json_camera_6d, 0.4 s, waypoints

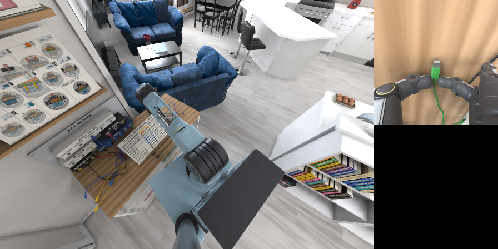R -366 -109 1343, 6 75 66, 84 33 -44, 8, tips 0 -18 157, 30 104 173, 0 13 160, -30 96 175. Base. Camera 1899, 0 -54 -84
{"arm": {"position": [-0.366, -0.109, 1.343], "rotation": [0.545, -0.582, 0.604, 0.836, 0.326, -0.441], "gripper": 0.008, "thumb": [0.000, -0.018, 0.157], "index": [0.030, 0.104, 0.173], "middle": [0.000, 0.013, 0.160], "ring": [-0.030, 0.096, 0.175]}, "base": [0.000, 0.000, 0.000]}

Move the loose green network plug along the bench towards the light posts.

{"arm": {"position": [-0.366, -0.108, 1.343], "rotation": [0.551, -0.575, 0.606, 0.833, 0.329, -0.445], "gripper": 0.009, "thumb": [0.000, -0.019, 0.157], "index": [0.030, 0.104, 0.173], "middle": [0.000, 0.014, 0.160], "ring": [-0.030, 0.095, 0.176]}, "base": [0.000, 0.000, 0.000]}
